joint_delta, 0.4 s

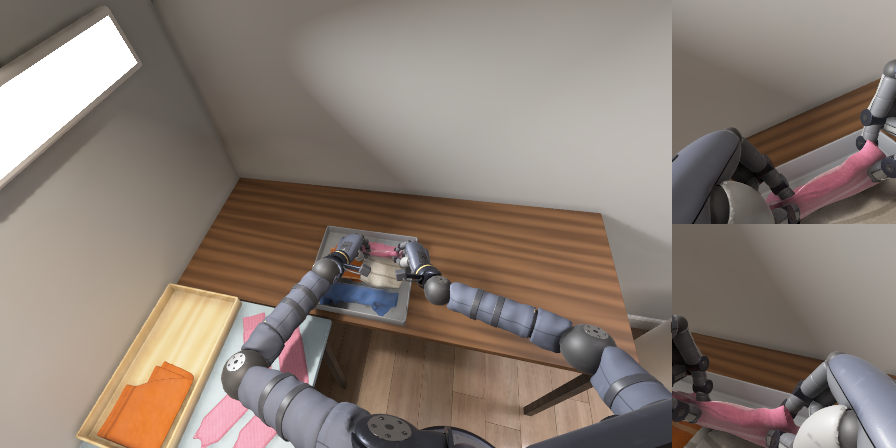R joints 60 -11 -87 60 -4 -44 113, 610 269 82, 29 59 -75, 94 -2 35, 0, tips 16 39 124, 17 53 125, 7 45 63, -10 43 56, -22 42 51. L joints 35 67 -49 93 63 -20 28, 610 358 81, 32 -31 -90, -94 2 -34, 0, tips 15 -41 123, 17 -55 124, 7 -45 62, -10 -43 56, -22 -42 51. Torso joints 671. Base. Camera 54 213 972, 58 24 -78, 21 -97 -14

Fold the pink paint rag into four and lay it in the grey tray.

R460496486521460459509500t503528486i505473486m500500500r500500499l500500500 L416518526527425547564500t504474487i505525487m500500500r500500500l500500500 B500500500
